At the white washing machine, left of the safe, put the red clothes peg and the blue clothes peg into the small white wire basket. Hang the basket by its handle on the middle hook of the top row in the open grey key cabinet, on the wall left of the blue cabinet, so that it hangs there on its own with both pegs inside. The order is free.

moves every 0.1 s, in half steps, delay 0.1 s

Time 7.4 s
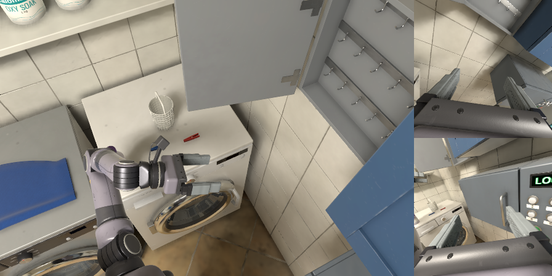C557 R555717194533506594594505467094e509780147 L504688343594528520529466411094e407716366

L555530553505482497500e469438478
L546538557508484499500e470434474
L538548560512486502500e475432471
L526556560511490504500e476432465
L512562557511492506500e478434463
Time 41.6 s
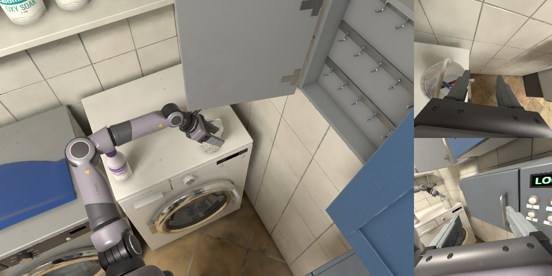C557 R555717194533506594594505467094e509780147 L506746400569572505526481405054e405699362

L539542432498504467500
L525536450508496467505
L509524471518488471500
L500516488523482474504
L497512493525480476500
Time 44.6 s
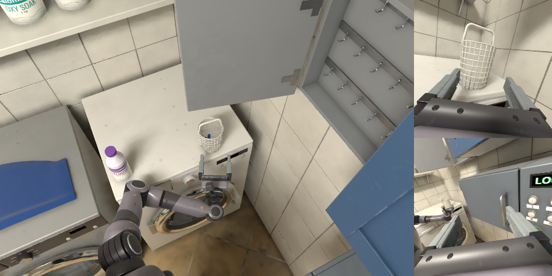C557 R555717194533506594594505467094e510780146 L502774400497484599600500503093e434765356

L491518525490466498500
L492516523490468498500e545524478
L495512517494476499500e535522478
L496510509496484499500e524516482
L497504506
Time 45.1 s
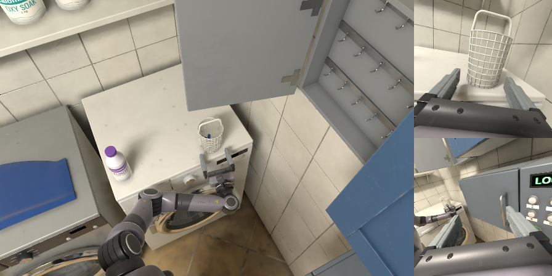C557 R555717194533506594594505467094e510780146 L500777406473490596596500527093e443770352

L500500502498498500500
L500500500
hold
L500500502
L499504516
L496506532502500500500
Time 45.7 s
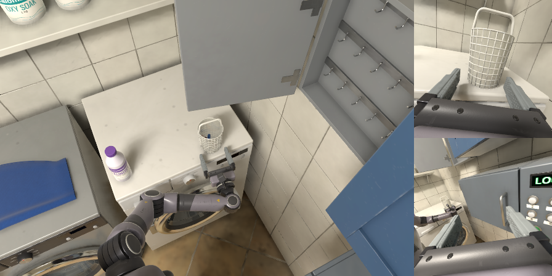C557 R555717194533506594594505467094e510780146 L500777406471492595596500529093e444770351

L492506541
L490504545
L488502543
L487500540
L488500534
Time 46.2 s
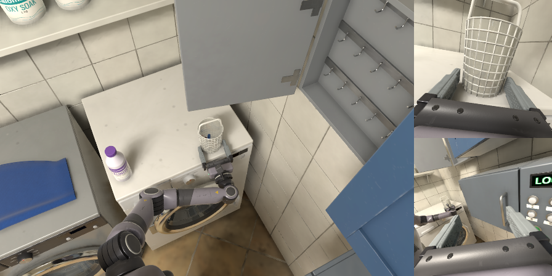C557 R555717194533506594594505467094e510780146 L498779418471491595596500529093e444768353

L491500527
L496500513
L499498508500500498500
L499498508500500498488
hold
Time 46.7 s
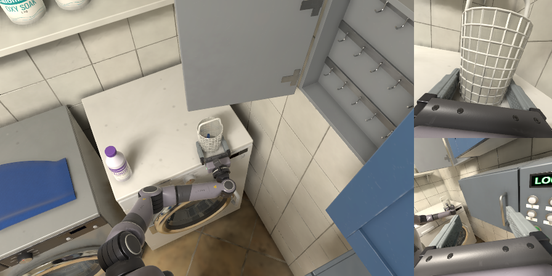C557 R555717194533506594594505467094e510780146 L496779422470491595595500530093e444768353

hold
L499498506502502500500
hold
hold
hold
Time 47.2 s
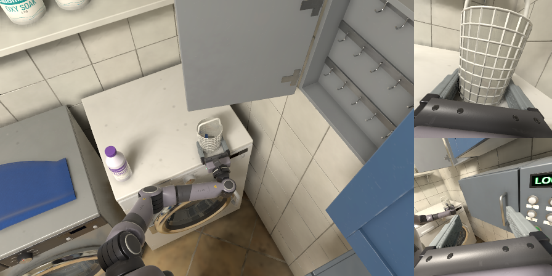C557 R555717194533506594594505467094e510780146 L496779422470492595595500530088e444768353

L499498506502502500492
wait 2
R500496502 L499494506
R500484502e500484500 L499482506e498482502
R500468500e498468502 L499464506e500464502
R500456498e500456500 L499448506e497452504
R500448500e507450493 L499442506e493452505
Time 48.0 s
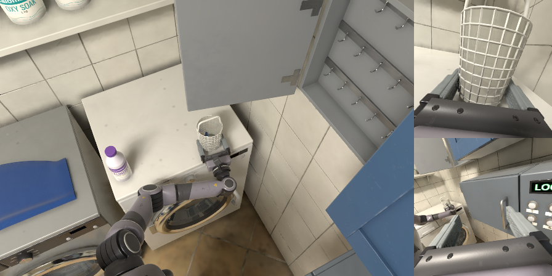C557 R555711194533506594594505467094e510774146 L496772422471491595596500529088e443761354

R500450500e507454493 L500450500e497456504
R500458500e502458498 L500458500e500458500
R500460500e500460502 L500460500e502460500
R500460500e500460502 L500460498e502460498
R500460500e498460502 L500460498e500460498
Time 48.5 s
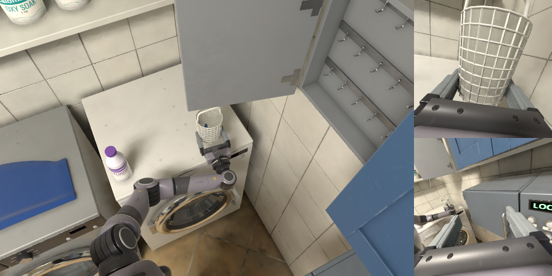C557 R555700194533506594594505467094e511764145 L496761423471491595596500529088e443752354

R500468500e491466506 L500468500e503462496
R500484500e488480508 L500484500e505474497
L500496500
hold
L500498500
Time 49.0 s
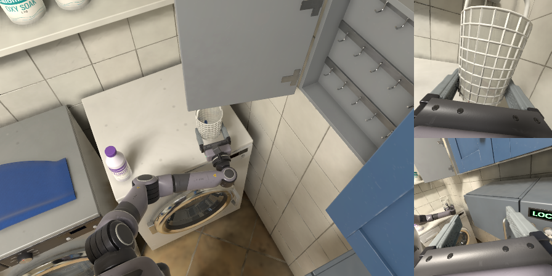C557 R555695194533506594594505467094e509757147 L496756422471491595596500529088e443744354

hold
hold
L508494491500506500500
L520488477500514500500
L534482459500522502500
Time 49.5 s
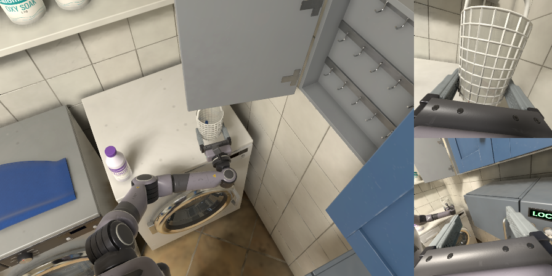C557 R555694194533506594594505467094e509757146 L498755420476491597597500524088e442744354

L544476447500530502500
L552472438500536500500
L555472435500538500500
L557472433500538500500
L557470433500538500500
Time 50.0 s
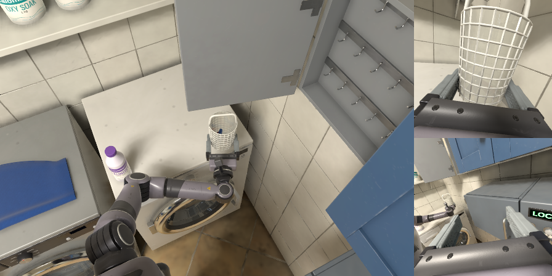C557 R555694194533506594594505467094e509757146 L512748403508492599600500492088e436743355

L555470433500538500500
L555472431500538500500
L555470433500538500500
L555464433500538500500
L551454434500538500500
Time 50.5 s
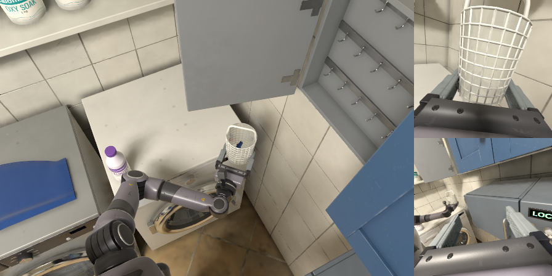C557 R555694194533506594594505467094e509757146 L526739385542493590591500458088e434741357

L549446434500538500500
L546434435500540500500
L544424439500540500500
L539412444500536500500e508460526
L534404449500534500500
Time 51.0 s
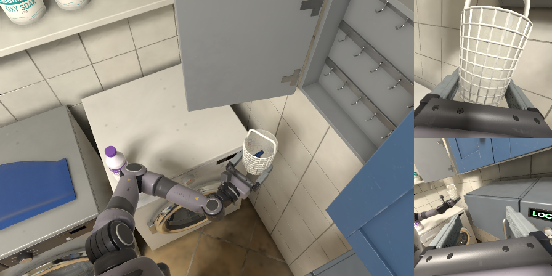C557 R555694194533506594594505467094e509757146 L538721368571493570570500429088e435734361

L529400454500532500500
L523400462500530500500
L520398467498526502500
L520394471497524504500
L519396475497522506500
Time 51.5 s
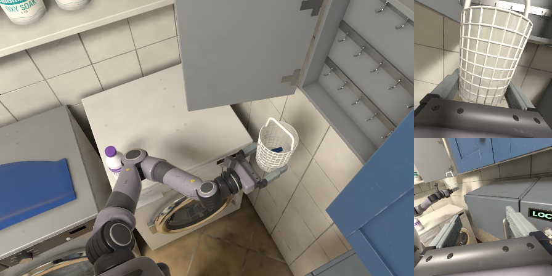C557 R555694194533506594594505467094e509757147 L545693358587496549549500413088e440722367

L518396479495518505500
L517396485492516509500
L518398491492512511500
L516398493492510513500
L515398497491508515500
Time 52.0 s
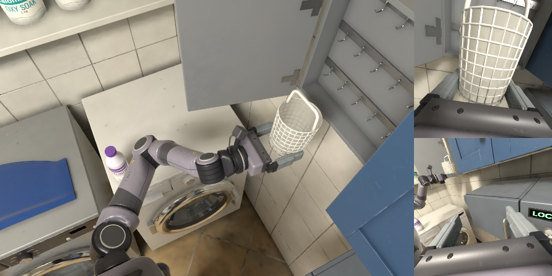C557 R555694194533506594594505467094e509757147 L550668354592505538538499407088e451710369

L514398501491504517500
L515398505491502519500
L515398505490502521500
L513398506488500520500
L511402504489500518500
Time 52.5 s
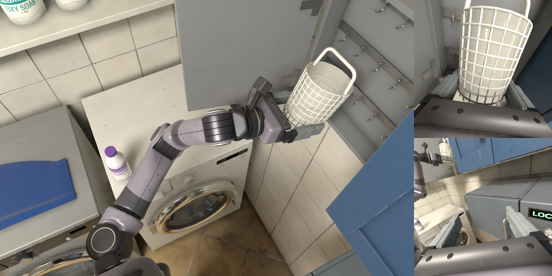C557 R555694194533506594594505467094e509757147 L555637355590527533536497407088e471681362

L511410506491500517500
L509426506494500513500
L507448505495500507500
L503472505497500504500
hold
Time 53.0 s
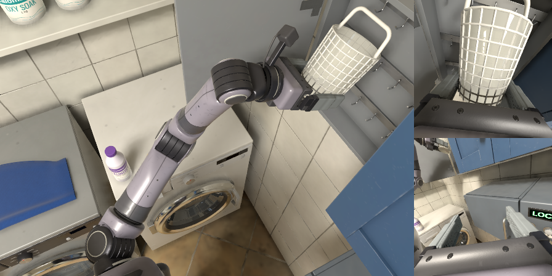C557 R555694194533506594594505467094e509757147 L557620356586540531536496407088e477662351

hold
hold
hold
L520508504498498502500
L539514507497498506500
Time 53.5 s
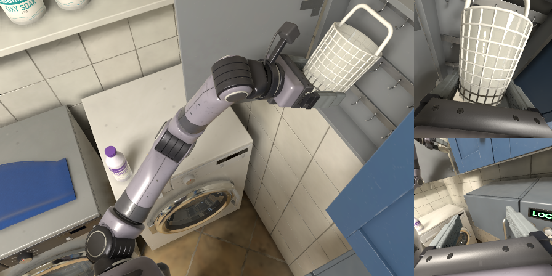C557 R555694194533506594594505467094e509757146 L557620357586539531536495407088e477662351

L553516510497500508500
L553514512497500506500
R498500500 L538514513497500504500
L525516511497500504500
L511510506
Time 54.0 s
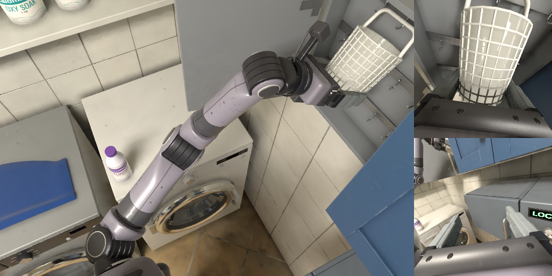C557 R555694194533506594594505467094e509757147 L569625360584546530537494407088e483660344

hold
hold
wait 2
L500502500
L500506500
L500510502500500498500
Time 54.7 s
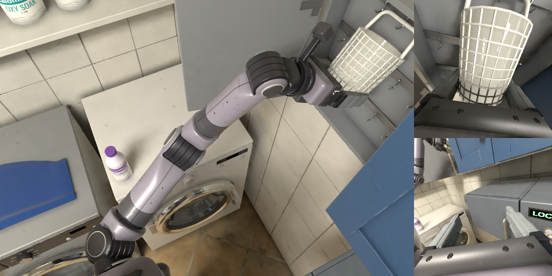C557 R555694194533506594594505467094e509757147 L570626360583546530537494407088e483660345

L500512502
L498512502
L498510500502500500500
L500500500500500500500
L500500498500500502500
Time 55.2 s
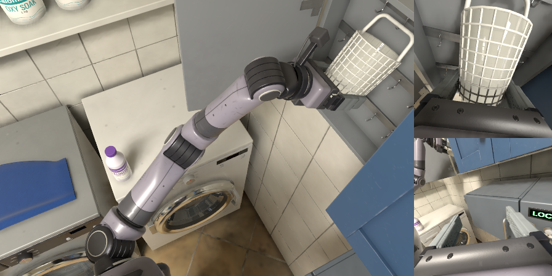C557 R555694194533506594594505467094e509757147 L570628360584544531537495407088e482663347

hold
hold
hold
L500500500
L500500500500500502510
hold
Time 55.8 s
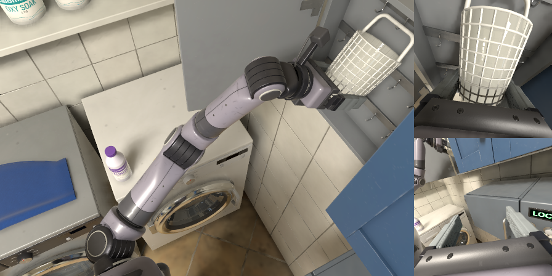C557 R555694194533506594594505467094e509757147 L570628360584545531537495407088e483663346

hold
hold
hold
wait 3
L496500499
L479502492
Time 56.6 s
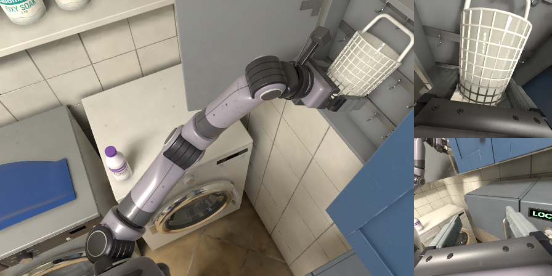C557 R555694194533506594594505467094e509757147 L570628360584546531537495407094e483662346

L458506484
L445508480500500498500
L439512479502500498500
L433520476503500494500
L428528473504500491500
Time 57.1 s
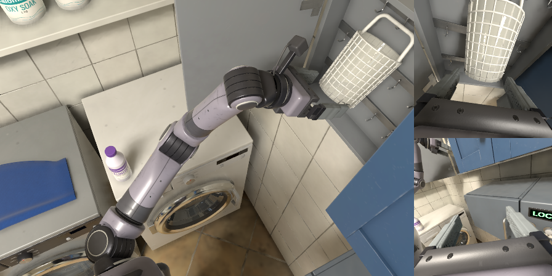C557 R555694194533506594594505467094e509757147 L557630355584543531537495407094e476670355

L425534474506500489500
L431534475506500489500
L449526480506500491500
L466518486503500494500
L485510493
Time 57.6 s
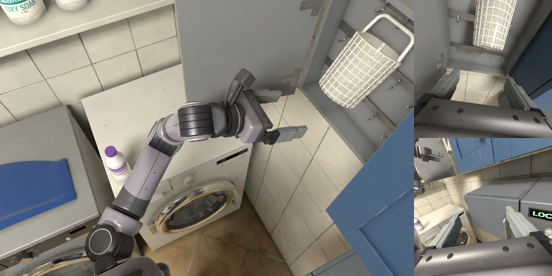C557 R555694194533506594594505467094e509757147 L540637349589533533536496407094e467680364

L496502499
L500500500
hold
hold
hold
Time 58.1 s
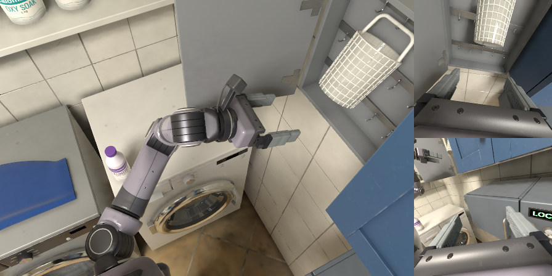C557 R555694194533506594594505467094e509757147 L538638349589533533536496407094e466680364

hold
hold
hold
hold
hold
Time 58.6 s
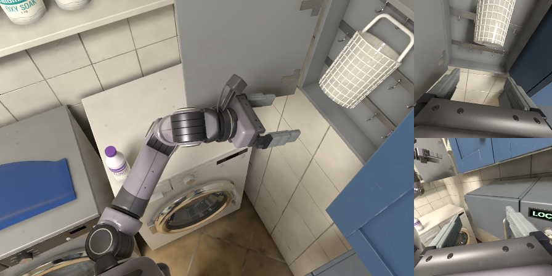C557 R555694194533506594594505467094e509757147 L538638348589533533536496407094e466680364

done
